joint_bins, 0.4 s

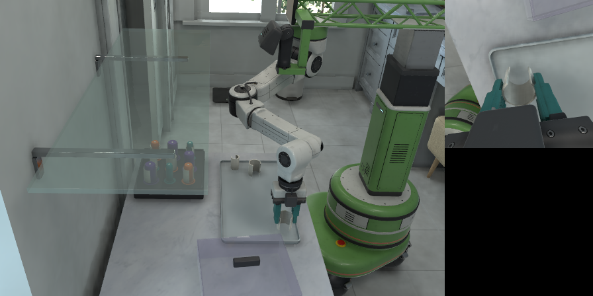R joints -42 82 -90 86 82 -89 35, 455 596 65, 0 0 -100, 100 5 0, 43. Torso joints 286. Base. Camera 678 1599 929, -2 -85 -53, -100 1 3

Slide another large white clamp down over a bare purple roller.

171 136 135 168 137 117 125 91 129 128 128 128
